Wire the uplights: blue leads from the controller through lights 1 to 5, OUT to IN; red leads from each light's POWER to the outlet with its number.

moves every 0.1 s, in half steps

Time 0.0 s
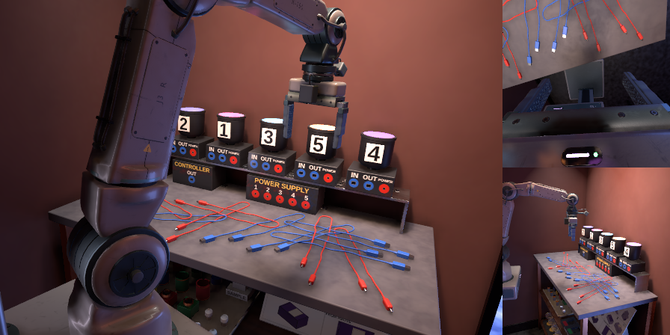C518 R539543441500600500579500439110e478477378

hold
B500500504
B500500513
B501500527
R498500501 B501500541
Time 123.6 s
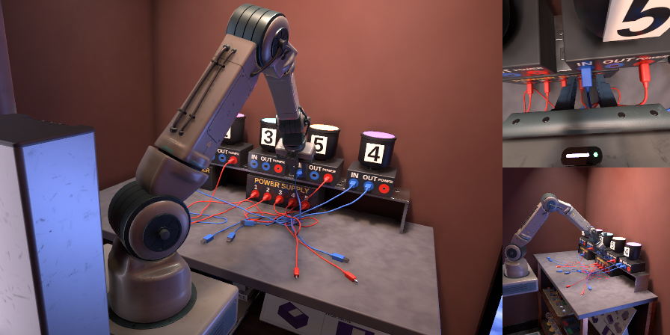C518 R549587524525582552590500456030e506491426

R499460432500530500500
R506480423500544500500
R514504422499552498500
R523522428498556501500e434490524
R526528435498558501500e450502533
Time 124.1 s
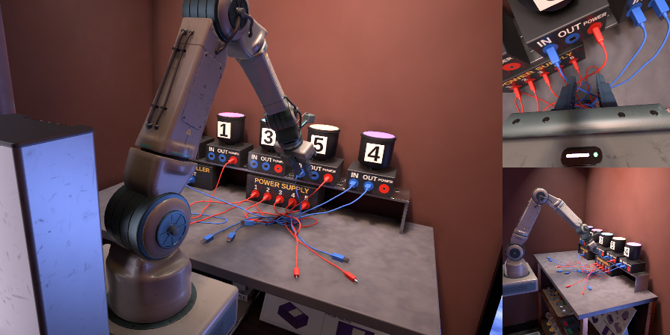C518 R551584504543582538566500425030e487483424

R526530437497560499500e457508541
R523532441499560498500
R522532443499560498500
R522532443500558500500
R522532443500558500500
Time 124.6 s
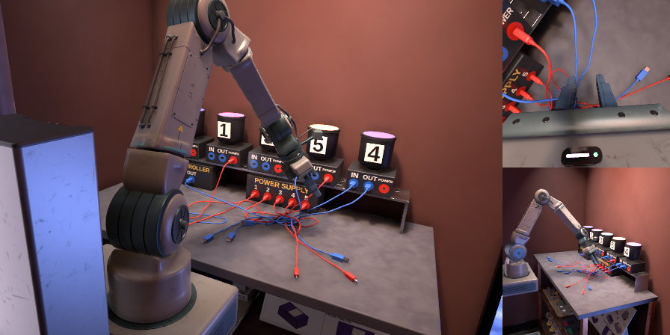C518 R557592488557582509516500401030e478486436

R521532439498558501500
R518534438498558501500
R519536436500558500500
R520540431500556500500
R523542428500552500500
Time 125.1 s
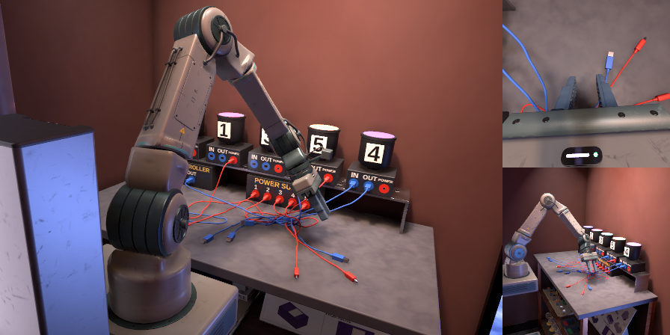C518 R562602470553582478462500408030e481493446

R522540432500540500500e530524523
R519536440500526500500e528518513
R512524457500512500500
R506510481
hold
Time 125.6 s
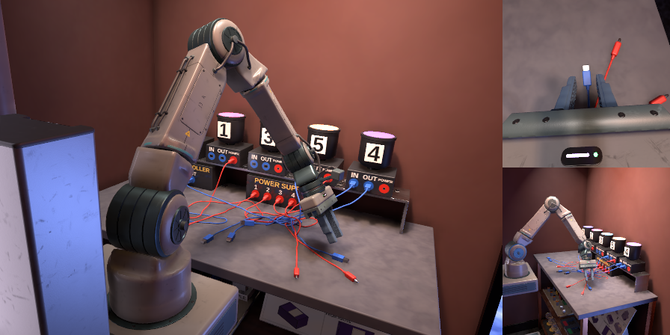C518 R567610457547582468443500418030e486497450

R498500501498500501500
hold
hold
R507526495
R514550493500498500500
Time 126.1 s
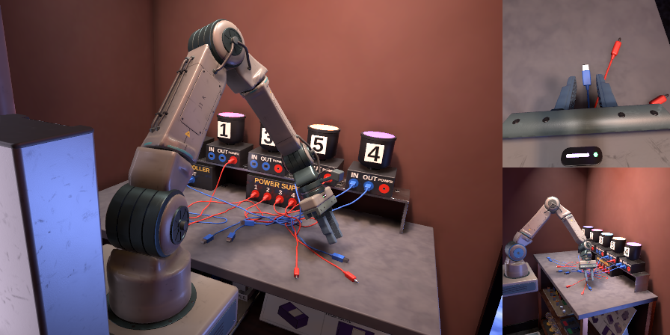C518 R567612457547582467443500418030e487499451

R514558493500496500500
R509550495
R502532495
R502514499
R500506500
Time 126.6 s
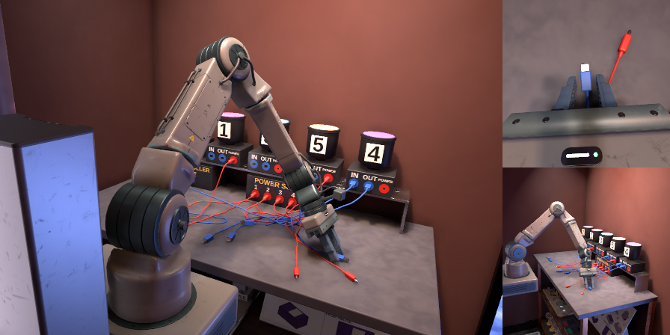C518 R569622456548582468444500417030e490506458

hold
R500506500500500500470
hold
hold
hold
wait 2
